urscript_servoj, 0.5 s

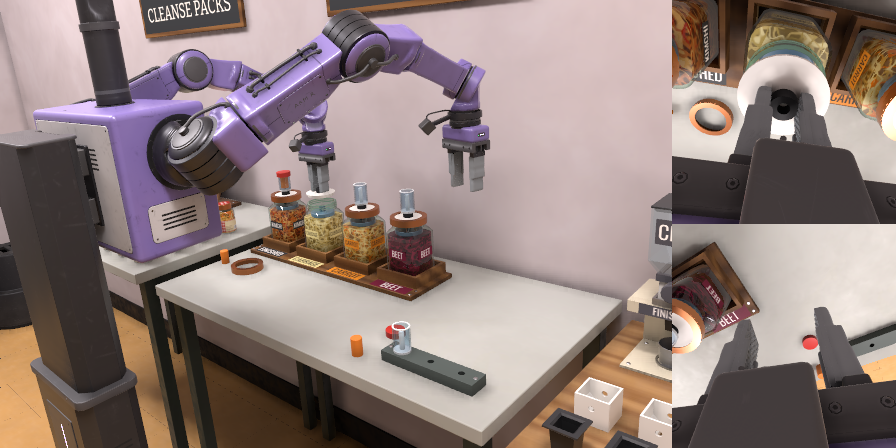R joints 128 27 19 65 -10 -82 44, 616 -360 262, 0 0 -100, -28 -96 0, 51. L joints 118 -8 11 56 14 -73 36, 634 119 194, 0 0 -100, 0 -100 0, 23. Torso joints 799. Base. Camera -442 -1056 593, 66 69 -30, 70 -71 -9
servoj([2.2407, 0.4640, 0.3283, 1.1310, -0.1762, -1.4316, 0.7733]) # right
rq_move(117) # right
servoj([2.0635, -0.1459, 0.1891, 0.9834, 0.2458, -1.2733, 0.6231]) # left
rq_move(193) # left
set_torso([0.799])
set_base([0.000, 0.000, 0.0000])

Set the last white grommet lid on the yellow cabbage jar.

servoj([2.2399, 0.4636, 0.3285, 1.1300, -0.1758, -1.4324, 0.7733]) # right
servoj([2.0255, -0.1523, 0.1810, 0.9735, 0.2336, -1.2378, 0.6119]) # left
rq_move(220) # left
set_base([0.000, 0.000, -0.0003])
